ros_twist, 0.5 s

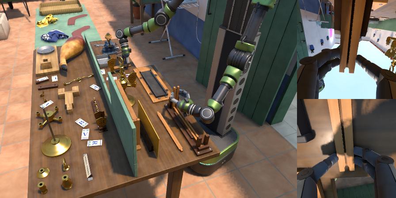R 437 -563 17, 0 -1 -100, -23 -97 2, 27, tips 0 -24 145, 12 20 147, -12 20 147. L 482 73 137, -31 -95 0, 95 -31 1, 27, tips 0 25 144, 12 -19 146, -12 -19 146. Base. Camera 1265 843 947, -47 -63 -62, -80 59 1

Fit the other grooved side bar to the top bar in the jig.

right_twist: {linear: {x: 0.010, y: 0.010, z: 0.076}, angular: {x: -0.03, y: -0.03, z: 0.04}}
right_gripper: {position: 0.012}
right_thumb: {thumb_x: 0.000, thumb_y: 0.006, thumb_z: -0.003}
right_index: {index_x: 0.000, index_y: -0.007, index_z: -0.004}
right_middle: {middle_x: 0.000, middle_y: -0.007, middle_z: -0.004}
left_twist: {linear: {x: 0.000, y: -0.001, z: 0.000}, angular: {x: 0.00, y: 0.00, z: 0.00}}
left_gripper: {position: 0.030}
left_thumb: {thumb_x: 0.000, thumb_y: 0.050, thumb_z: 0.017}
left_index: {index_x: 0.000, index_y: -0.044, index_z: 0.016}
left_middle: {middle_x: 0.000, middle_y: -0.046, middle_z: 0.018}
cmd_vel: {linear: {x: 0.000, y: 0.000}, angular: {z: 0.000}}
